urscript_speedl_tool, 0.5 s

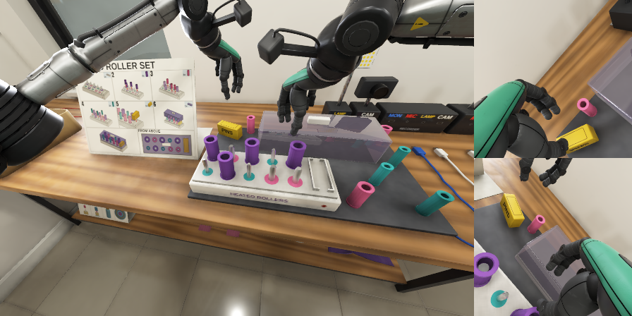R 112 206 331, -1 100 0, -12 0 99, 42, tips 15 18 125, 23 75 126, 6 75 125, -10 41 63, -22 40 57. L -26 175 474, 0 100 -1, -47 -1 -88, 35, tips 15 -22 125, 23 -72 125, 6 -72 125, -10 -40 66, -22 -39 60. Base. Camera 359, -4 69 73, 100 6 0

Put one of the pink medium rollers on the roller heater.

speedl(in_tool([-0.229, 0.030, 0.001, 0.00, 0.00, 0.25]), a=5) # right
rq_move(143) # right
set_thumb([0.000, 0.000, 0.000]) # right
set_index([0.000, 0.000, 0.000]) # right
set_middle([0.000, 0.000, 0.000]) # right
set_ring([0.000, 0.001, 0.003]) # right
set_little([0.000, 0.000, 0.000]) # right
speedl(in_tool([0.054, -0.104, 0.130, 0.01, -0.01, 0.23]), a=5) # left
rq_move(160) # left
set_thumb([0.000, 0.000, 0.000]) # left
set_index([0.000, 0.000, 0.000]) # left
set_middle([0.000, 0.000, 0.000]) # left
set_ring([0.000, 0.000, 0.000]) # left
set_little([0.000, 0.000, 0.000]) # left
set_base([0.000, 0.000, 0.000])
